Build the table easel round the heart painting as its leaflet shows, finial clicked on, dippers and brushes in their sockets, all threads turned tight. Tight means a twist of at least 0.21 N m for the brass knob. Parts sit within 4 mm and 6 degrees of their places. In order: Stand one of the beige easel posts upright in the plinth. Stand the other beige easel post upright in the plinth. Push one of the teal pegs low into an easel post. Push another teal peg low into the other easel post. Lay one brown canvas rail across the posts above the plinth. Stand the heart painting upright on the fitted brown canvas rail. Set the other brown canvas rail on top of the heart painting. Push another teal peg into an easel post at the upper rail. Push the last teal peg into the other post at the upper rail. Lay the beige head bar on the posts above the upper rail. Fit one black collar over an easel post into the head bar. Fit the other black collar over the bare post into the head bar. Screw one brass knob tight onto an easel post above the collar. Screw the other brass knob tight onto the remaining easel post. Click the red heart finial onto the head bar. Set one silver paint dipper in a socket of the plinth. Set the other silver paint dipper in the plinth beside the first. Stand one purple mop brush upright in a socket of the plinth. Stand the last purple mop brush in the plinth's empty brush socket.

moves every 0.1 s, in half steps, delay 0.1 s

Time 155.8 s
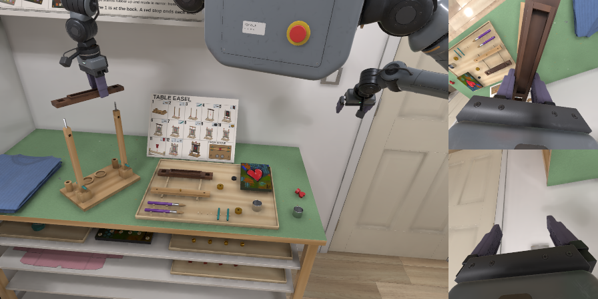C532 R636620527514576564401509511094e668560414 L399603493507600507422501563035e417460475

L496538499
L500520500
hold
hold
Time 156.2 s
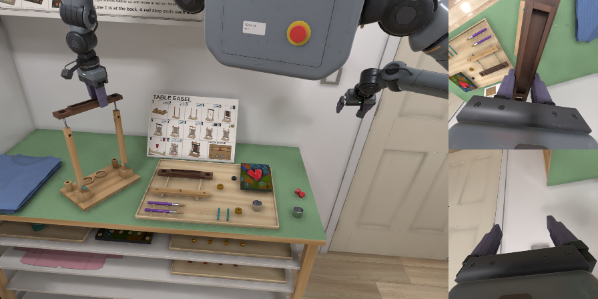C532 R636620527514576564401509511094e668560414 L398611493506599508420500560035e412468476

hold
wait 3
L500512500
L499524502
L499536502499498502500
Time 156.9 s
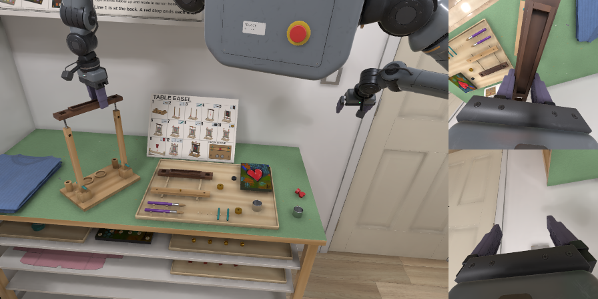C532 R636620527514576564401509511094e668560414 L398612493506599508420500561035e411469476

L498542499
L501536498500500500500
L500524500
L497516500
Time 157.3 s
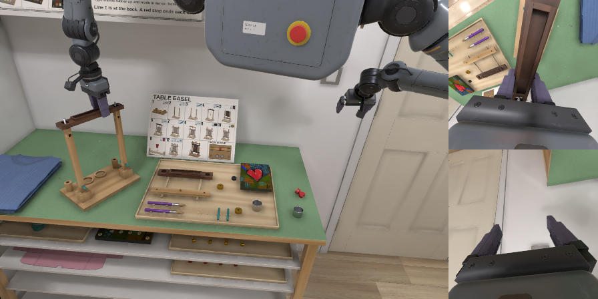C532 R636620527514576564401509511094e668560414 L398620493506600508420500560035e408476479

L500512500
hold
hold
hold
hold
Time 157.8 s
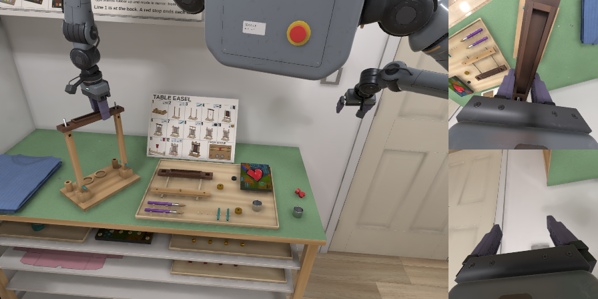C532 R636620527514576564401509511094e668560414 L398623493506600508420500560035e406478480

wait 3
L498516499
L498534499
L502558501
L500574500
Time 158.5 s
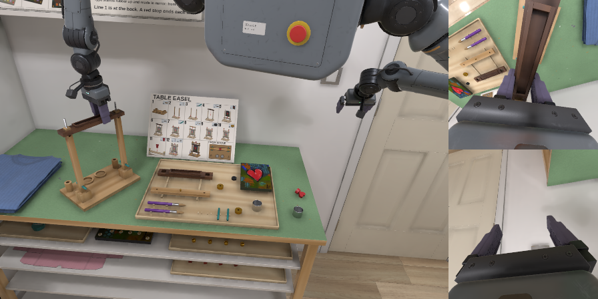C532 R636620527514576564401509511094e668560414 L397628493506600508420500560035e405482481

L501582498
L500584500
L500586500
L500584500
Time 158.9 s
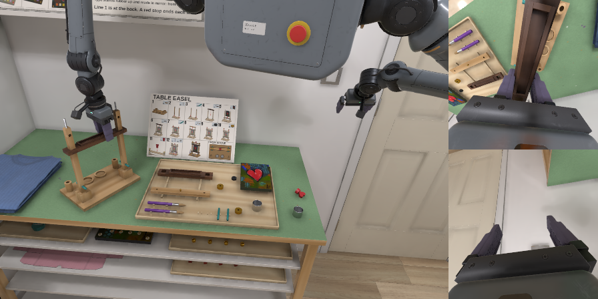C532 R636620527514576564401509511094e668560414 L397647493506600508420500560035e402499489

L498584499
L498584499
L501584498
L501578498
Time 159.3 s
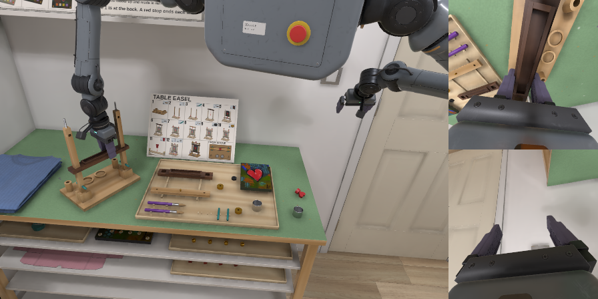C532 R636620527514576564401509511094e668560414 L397666493506600508420500560035e404520499

L501560498e516564508
L498540499
L497528497
L502522501500500500515
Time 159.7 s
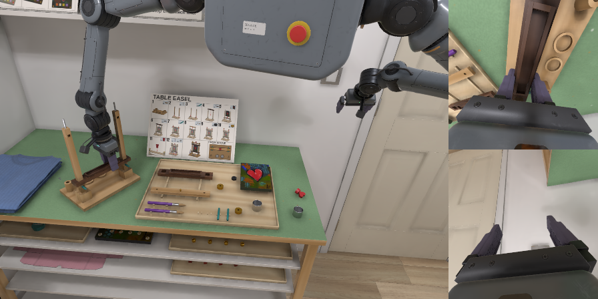C532 R636620527514576564401509511094e668560414 L397678493506600508420500560035e407535502

L500512500
hold
L500502500
hold
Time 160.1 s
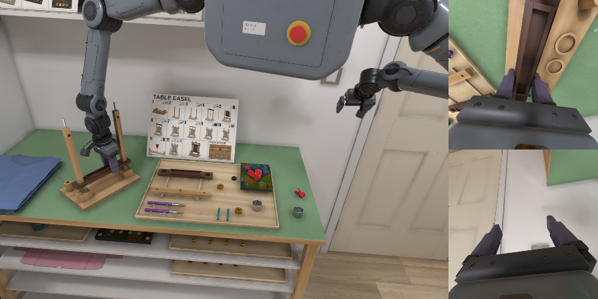C532 R636620527514576564401509511094e668560414 L397681493506600508420500560045e408539502

hold
hold
hold
L500484500
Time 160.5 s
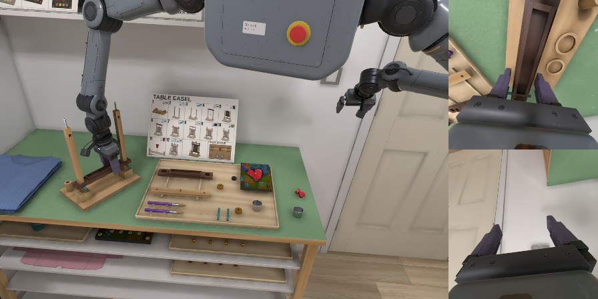C532 R636620527514576564401509511094e668560414 L397681493506600508420500560050e409539502

L495466503
L479452516
L464448527
L450452539
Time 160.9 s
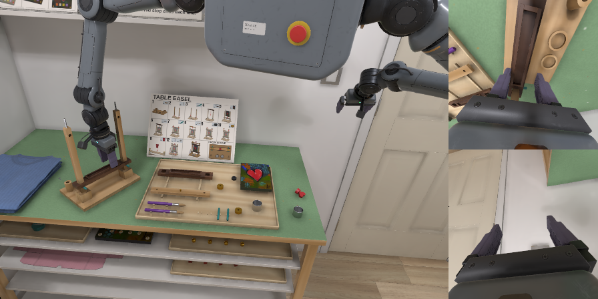C532 R636620527514576564401509511094e668560414 L394673495505600508420500560050e406532501

L442458545
L444462552500506497500
L450464557501514493500
L470470564502524488500
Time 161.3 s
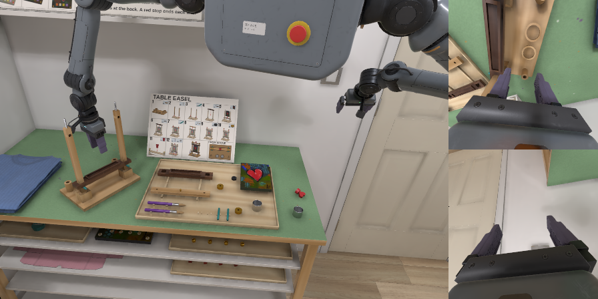C532 R636620527514576564401509511094e668560414 L382663506508599508422501563050e404523500

L491478568503530487530
L515484572504532485500
L533486569504534485500
L548488564506534487500
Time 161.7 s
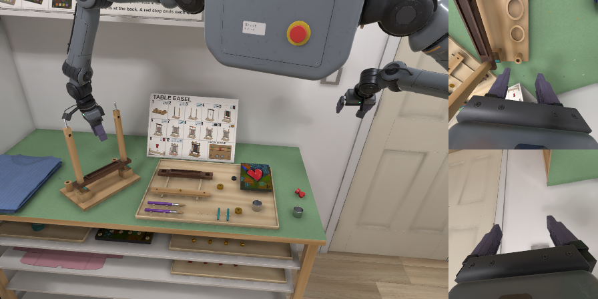C532 R636620527514576564401509511094e668560414 L382658521520598507439507579061e404522501

L560490556507532485500
L570492548508532484500
L575494541508532484500
L578494534510532485500
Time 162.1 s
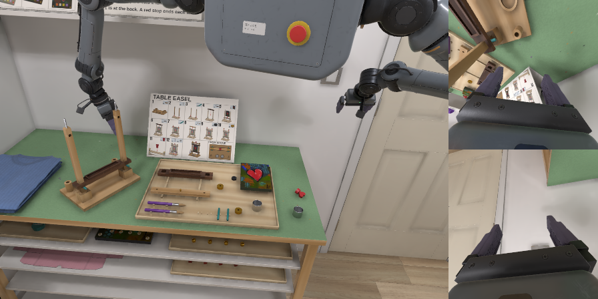C532 R636620527514576564401509511094e668560414 L396656533533594506462508592080e405522502

L581494528512532486500
L583496519513530485500
L587496515511530483500
L586498509513530485500
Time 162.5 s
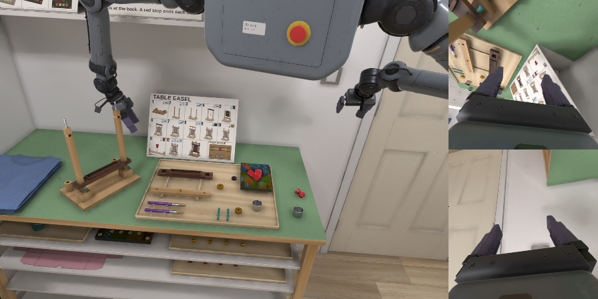C532 R636620527514576564401509511094e668560414 L414655538545589504486502599080e406523504

L587498505516528484500
L588498498515528482500
L588500495517528483500
L587500492518528484500
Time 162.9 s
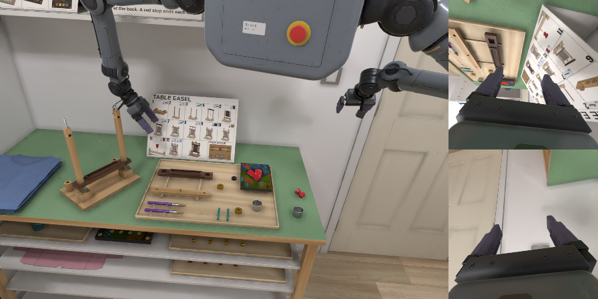C532 R636620527514576564401509511094e668560414 L434655539557582503508491599080e407525505

L587500489518528484500
L585500485518526484500
L585500482520524483500
L585500479520524483500e511520515
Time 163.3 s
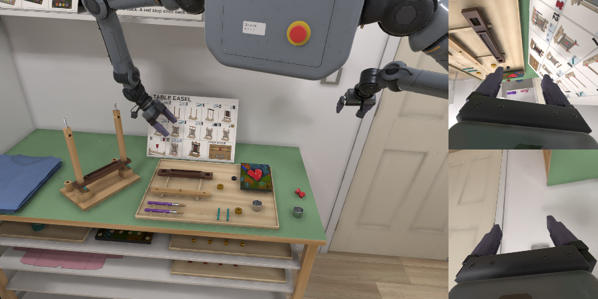C532 R636620527514576564401509511094e668560414 L453655536567575501527474593080e408528506

L584502477523524482500e514524517
L582502477523524482500
L580504470523522482500
L582504470525522482500
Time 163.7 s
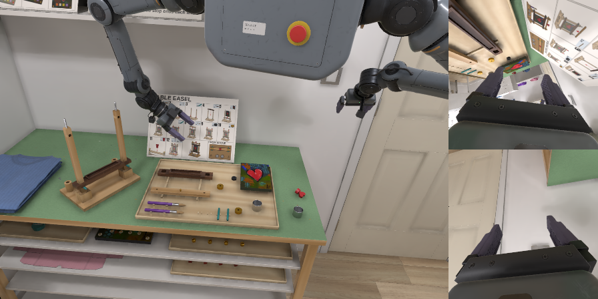C532 R636620527514576564401509511094e668560414 L472655531576565500538455581080e411533510

L579506467524520484500
L577506467524520484500
L576506465525520482500
L578508463527518481500
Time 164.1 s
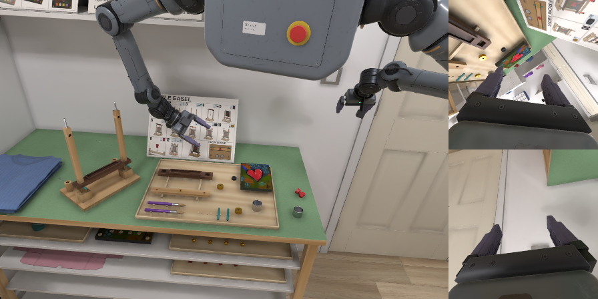C532 R636620527514576564401509511094e668560414 L490657523584554498543435563080e415541512

L574510460527516481500
L573512459527516483500
L570516459527514483500e537554505
L566520458528514482500
